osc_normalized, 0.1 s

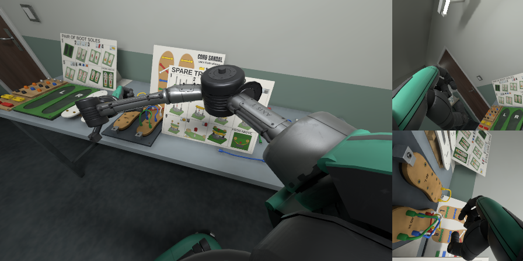R 640 -89 139, 27 -82 -51, 96 25 9, 15, tips 18 26 107, 17 68 108, 6 43 74, -10 40 66, -22 40 59. L 476 232 586, 76 0 -66, -66 0 -76, 15, tips 17 -25 107, 17 -68 108, 7 -43 75, -10 -40 66, -21 -39 60. Base. Head -30 38. Camera 126 -43 456, 60 -40 -70, -50 -86 6

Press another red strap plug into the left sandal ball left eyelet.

[0.010, -0.067, 0.117, 0.080, -0.024, -0.052, 0.70, 0.000, 0.000, 0.000, 0.000, 0.000, 0.000, 0.000, 0.000, 0.000, 0.000, 0.000, 0.000, 0.000, 0.000, 0.000, 0.000, 0.000, 0.000, 0.000, 0.000, 0.000, 0.68, 0.000, 0.000, 0.000, 0.000, 0.000, 0.000, 0.000, 0.000, 0.000, 0.000, 0.000, 0.000, 0.000, 0.000, 0.000, 0.000, 0.000, 0.000, 0.000, 0.000]
